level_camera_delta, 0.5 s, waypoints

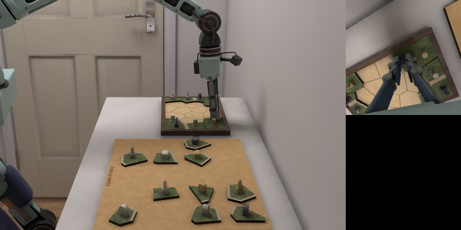R 132 510 1357, 10 99 -2, -20 0 -98, 13. Base. Camera 553, 0 36 93, 100 -1 0

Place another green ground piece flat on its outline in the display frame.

R500501500500500500515 B500500500
